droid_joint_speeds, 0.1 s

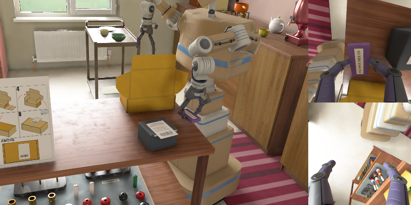R joints 147 37 -113 134 -69 37 89, 307 -242 963, 0 0 -100, -11 99 0, 122, tips 0 -70 146, 0 69 147. L joints 117 27 -136 47 -76 49 -78, 519 385 884, -3 -19 -98, 99 -10 -2, 43, tips 0 30 146, 0 -30 146. Torso joints 391. Base. Camera 1358 1190 1497, -56 -70 -44, -80 60 6

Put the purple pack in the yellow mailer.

[0.00, 0.00, 0.00, 0.00, 0.00, 0.00, 0.00, 0.03, 0.000, 0.000, 0.000, 0.000, 0.000, 0.000, 0.00, 0.00, 0.00, 0.00, 0.00, 0.00, 0.00, 0.78, 0.000, 0.000, 0.000, 0.000, 0.000, 0.000, 0.000, 0.000, 0.000, 0.00]
